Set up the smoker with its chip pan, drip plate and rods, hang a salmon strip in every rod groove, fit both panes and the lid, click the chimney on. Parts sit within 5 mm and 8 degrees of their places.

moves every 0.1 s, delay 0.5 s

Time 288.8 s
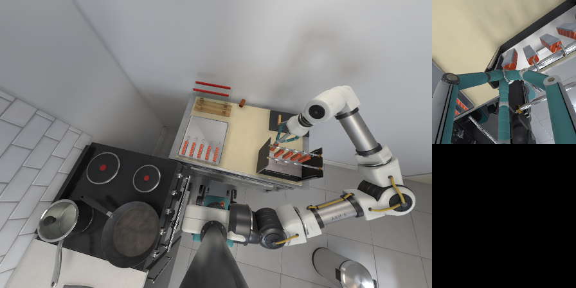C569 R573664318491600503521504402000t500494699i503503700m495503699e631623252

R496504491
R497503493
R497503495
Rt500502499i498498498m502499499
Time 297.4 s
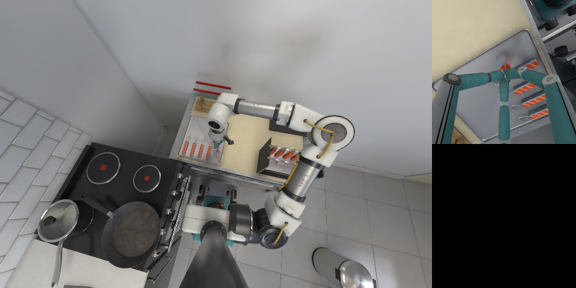C569 R497687321500600500404500471000t500496699i504501700m495503700e581598296

hold
hold
R499496499
R499491499e503497500
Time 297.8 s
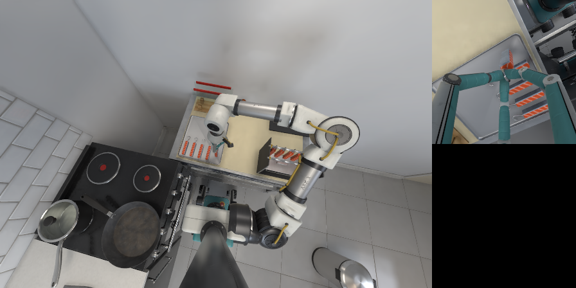C569 R497684317500600500404500471000t500496699i504501699m495504700e581595294

R499484499501501500500e503492499
R498477498e503487499
R498472498t500505498e502482498
R499466499e502478497
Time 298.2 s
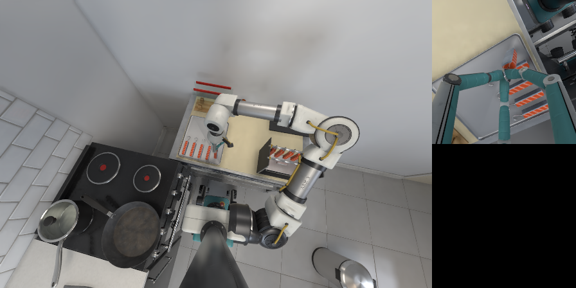C569 R496684317500600500404500471000t500496700i504502700m495504700e581595294

R499462499e502475496
R499463499i492496497m507495497e502475496
R499466499e501475497
R499469500e501476498
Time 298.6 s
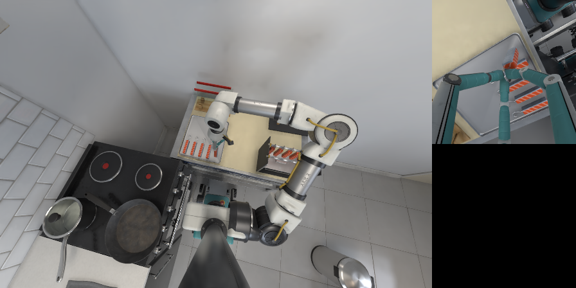C569 R497683320500600500404500471000t500496700i505502700m495504700e582597297

R499469500e501475498
R499468499m508495497e501475498
R499469499e501476499
R499469499e502476499
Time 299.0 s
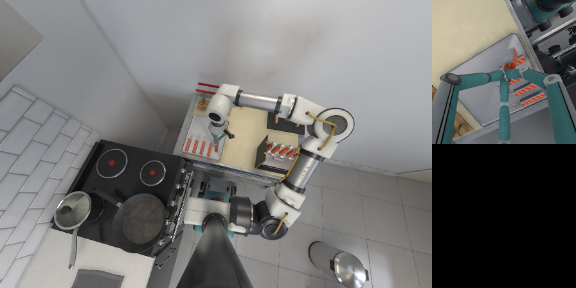C569 R498682327500600500404500472000t500496699i504502700m495504700e583599303

R498470500t500506498e502476500
R498469500e501475500
R498470500m508494497e501475500
R499471499e502476500
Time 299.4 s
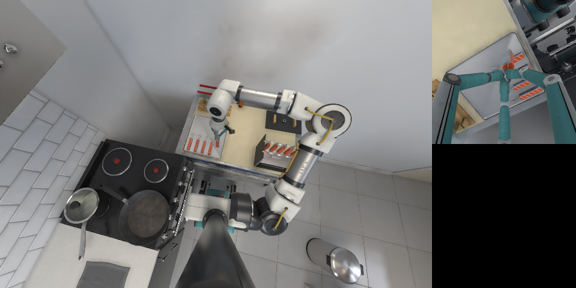C569 R499682333500600500404500472000t500496699i505502700m495504700e584600307

R499471499e502477501
R499470499i491496497e503477501
R499469499m508494496e502477502
R499470499e502477502
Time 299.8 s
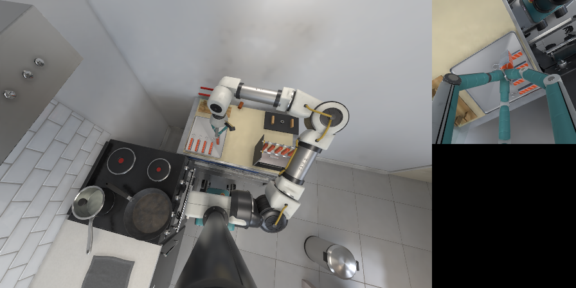C569 R499682336500600500404500472000t500496699i505502700m495504700e584602310

R498471499e502478503
R498474499e503479504
R498478499e503483504
R499485499e503491504
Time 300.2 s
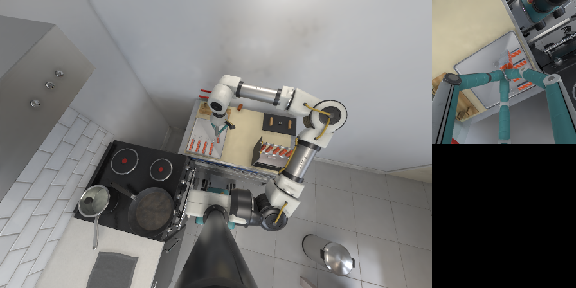C569 R500682338500600500404500472000t500496699i505502700m495504700e584603312

hold
hold
hold
hold
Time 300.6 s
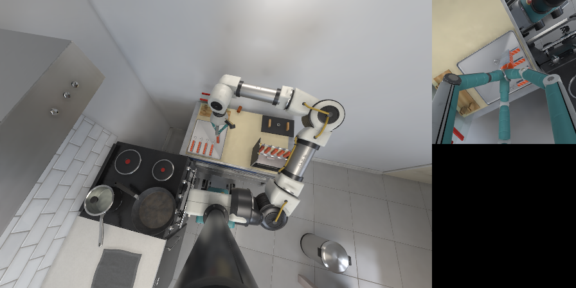C569 R500683339500600500404500472000t500496699i505502700m495504700e585605314

R503498498500497500500
R508499497500494500500
R516499495500490500500
R523499494501486500500
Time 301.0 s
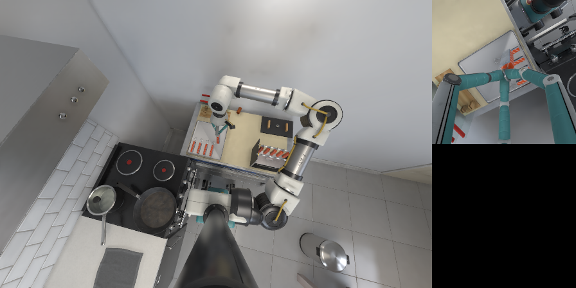C569 R500684339500600500404500472000t500496699i505502700m495504700e585606315

R530499493501482500500
R536500492501478500500
R541500491501476500500
R543500491501474500500
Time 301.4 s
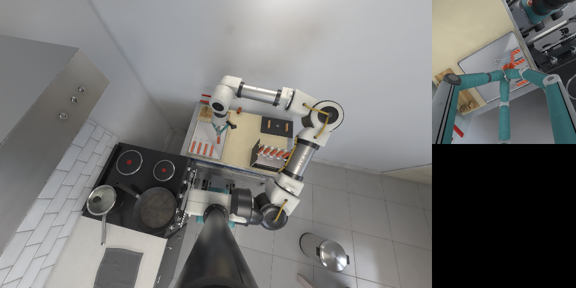C569 R501684339500600500405500468000t500496699i505502700m495504700e587607315

R544500490501474500500
R543500490501474501500
R544501490501474500500
R543501490501474500500
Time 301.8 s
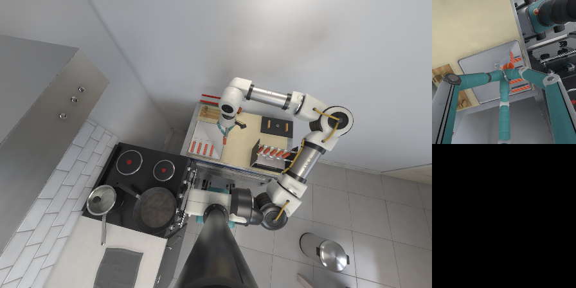C569 R511684337499600501413500450000t500496699i505502700m495504700e595609311

R543500491502474500500
R543500491502474500500e537518462
R544500491501474500500
R544500490501474500500
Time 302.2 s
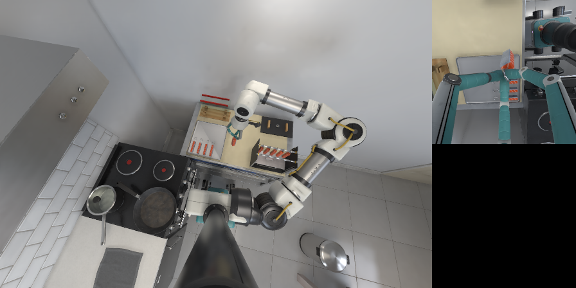C569 R525685334498600502430500428000t500496699i505502700m495504700e608615304

R544500490501474500500
R543501491501474500500
R543501491501474500500
R543501491501474500500
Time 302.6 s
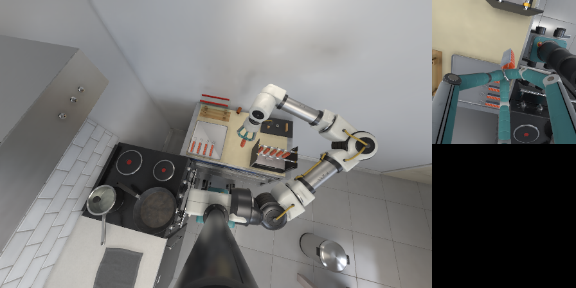C569 R538685332496600503453501412000t500496699i505502700m495504700e619621294

R543502491502474500500
R544504490502476500500
R545508489501479500500
R547513488501482500500
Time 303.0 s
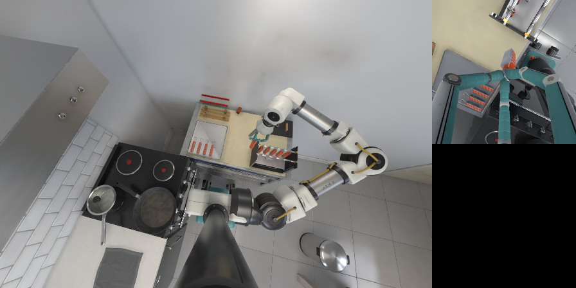C569 R552686330495600503479502402000t500496699i504502700m495504700e628627282

R550519488501486500500
R553524487501490500500
R557529485
R559533484
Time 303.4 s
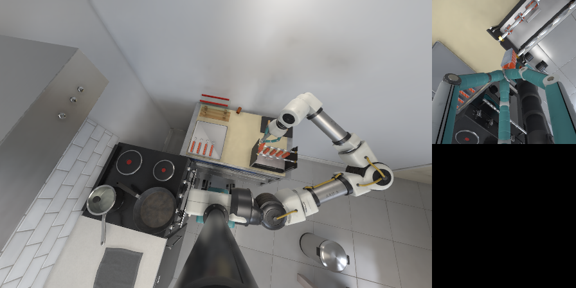C569 R566687327493600503506504400000t500496699i504502700m495504700e635633270

R559537483
R558539483
R554539483
R550538484
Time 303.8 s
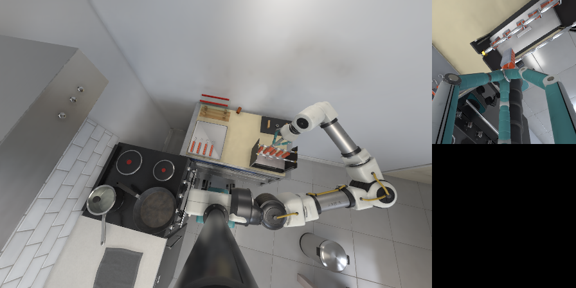C569 R582693324492600503521505402000t500496699i504502700m495504700e640640256

R542534486
R534529488
R524522491
R515516493
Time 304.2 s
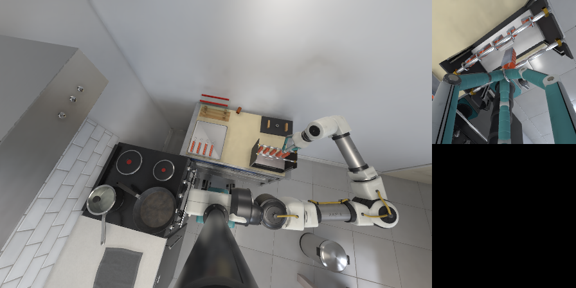C569 R600705319492600503522505403000t500496699i504502700m495504700e641647239

R508509496
hold
hold
R499499499
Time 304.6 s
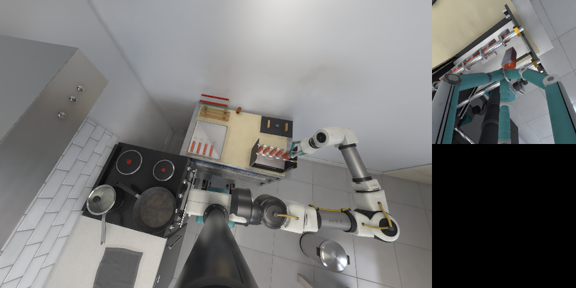C569 R613716315492600503522505403000t500496699i504502700m495504700e640651228

hold
hold
R498500497
R497501496
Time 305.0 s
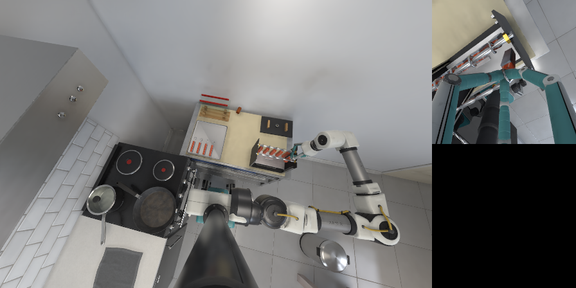C569 R617719314492600503522505403000t500496699i504502700m495504700e640651225

R496502494
R496502492500500501500
R496504490
R496505488
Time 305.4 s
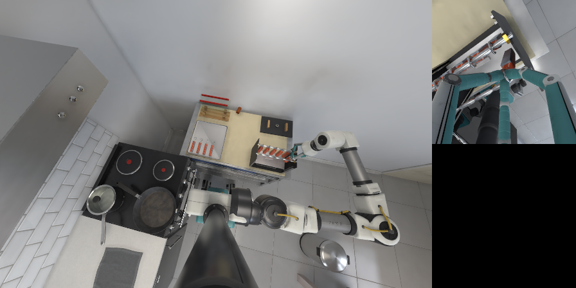C569 R617719314492600503522505403000t500496699i504502700m495504700e640651225

R496505489
R496504490
R497503493
R497502495
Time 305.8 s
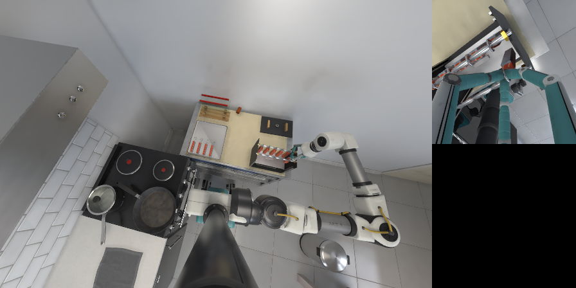C569 R616720313492600503522505403000t500496699i504502700m495504700e640651224

R498501497t500502498i495498497m504496497
Rt500496500i502502499m498500499
Rt500492500i506505499m494503499
Rt500493500i506505500m494503500
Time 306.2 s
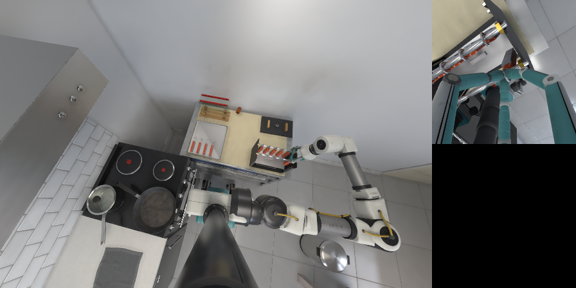C569 R615722310491600503522505403000t500496699i504502700m495504700e639652221

Rt500495500i505504500
Ri502501500
hold
hold
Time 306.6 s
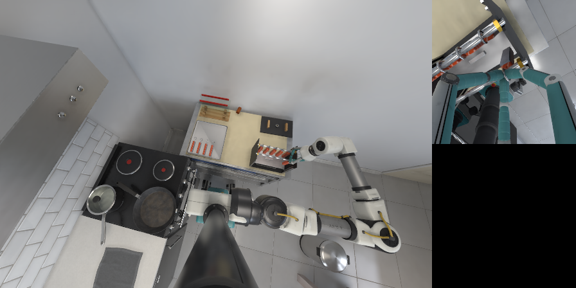C569 R615723309491600503522505403001t500493699i506503699m494504699e639652220

hold
hold
hold
hold
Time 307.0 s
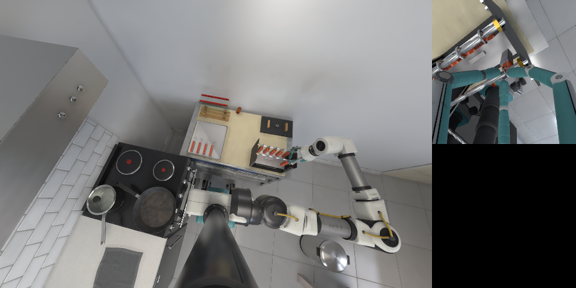C569 R615723309491600503522505403013t500487699i511507699m489506699e639652220

R497489500
R494480501500501499500
R483477506500505499500t500504499i495497498m506497498
R471481511499509499500t500505499i494496498m507496498
R455489518499514499500t500501500i498499500m502499500
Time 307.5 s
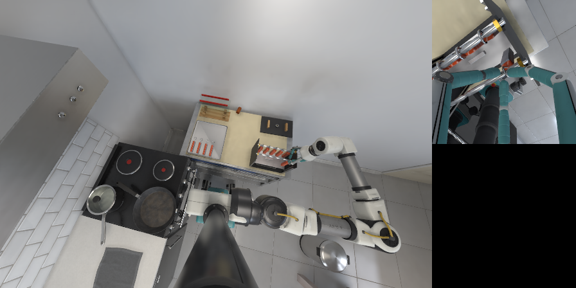C569 R615723309491600503522505403013t500487699i511507699m489506699e639652220

R442494524499518500500t500497501i504502502m496502502
R433496527499520500500
R429497528499522500500
R428497529499522499500
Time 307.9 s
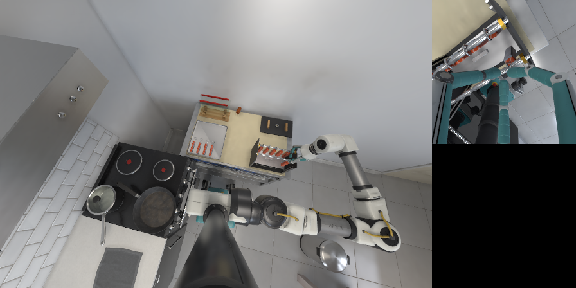C569 R613718310492600503519505402008t500489699i509505698m492505698e639652221

R428498529499522499500e493491572
R427499528499522500500e488490574
R428501528499523500500e483489574
R428505528499523500500
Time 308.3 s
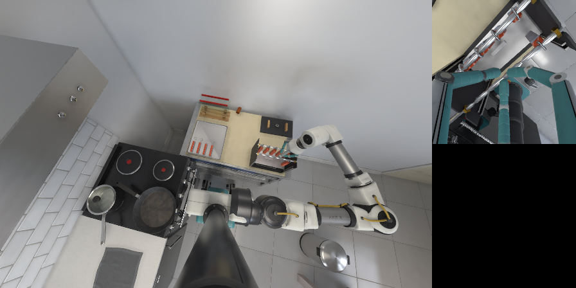C569 R596716317493600503501503400012t500487699i511506699m490506700e641650234

R429509528499523500500
R430515527499523500500
R431520527499523500500
R432525526499523500500
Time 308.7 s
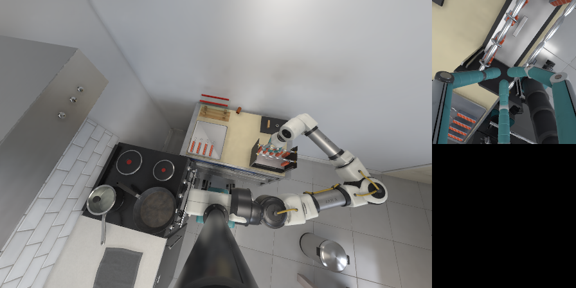C569 R574716326495600503478502403012t500487699i511506700m490506700e639647257

R434529526499523499500
R436534525499523499500e452513558
R437537525500523499500e451515552
R438539524500523500500e449517547
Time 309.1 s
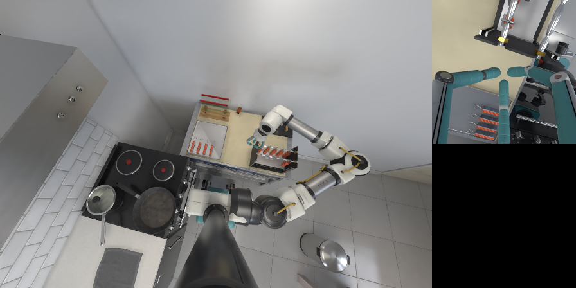C569 R553719335496600503455501411012t500487699i511506700m490506700e631645282

R438539524500522500500e446522543
R439539524500522500500e444524539
R439539524500522500500
R439539524500522500500
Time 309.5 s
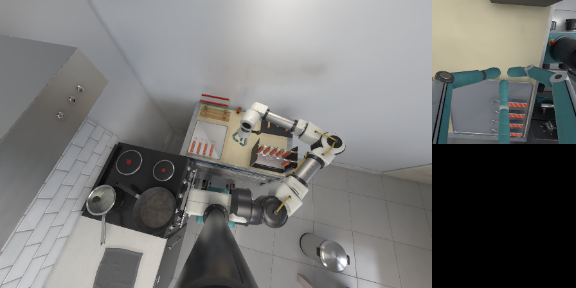C569 R534729344498600501434500425012t500487699i511506700m490506700e617648304

R440539524500522499500
R444542522499521500500
R451544519500518500500
R466541513500513500500
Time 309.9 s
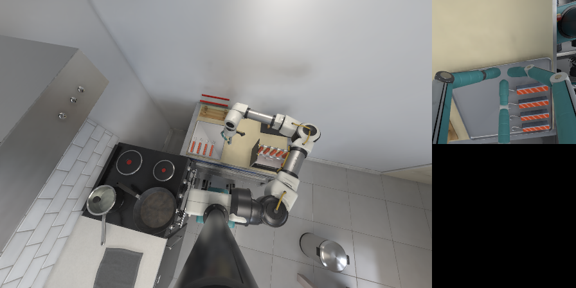C569 R515741351499600501418500443012t500487699i511506700m490506700e600654319

R480535507
R491523503
hold
R498504499
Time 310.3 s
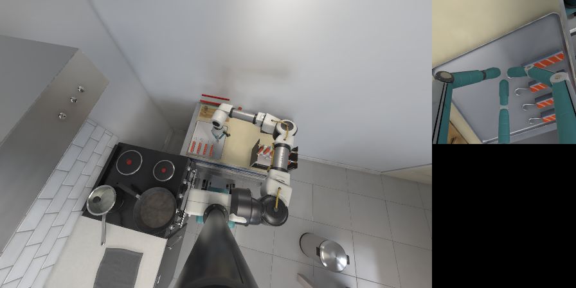C569 R498754359500600499407500463012t500487699i511506700m490506700e581662328

hold
hold
hold
R500508499
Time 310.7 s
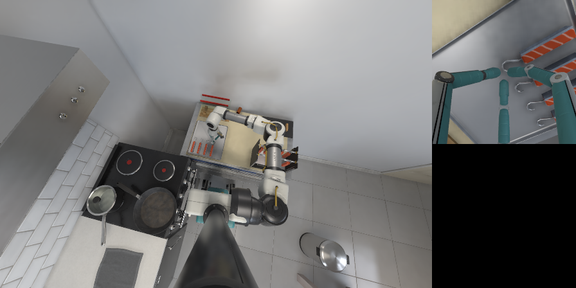C569 R492765362500600499404500471012t500487699i511506700m490506700e572670330

R500517499
R500523498
R500522499
R499516499501499500500
hold
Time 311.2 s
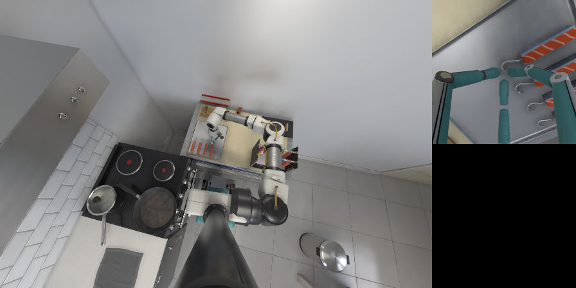C569 R492766362500600500404500471012t500487699i511506700m490506700e571670330

R499503499
Rt500503500i498499500m503498500
Rt500505500i496498500m505497500
Rt500505500
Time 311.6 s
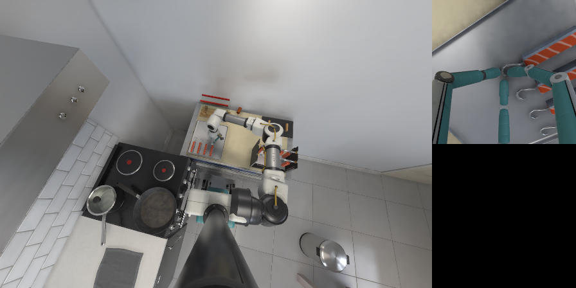C569 R492771362500600500404500471012t500487699i511506700m490506700e571674329

Rt500505500i496497500m505497500
Rt500505500i496497500m505497500
Rt500502499i497498498m504498498
Rt500505497i492496496m508496496
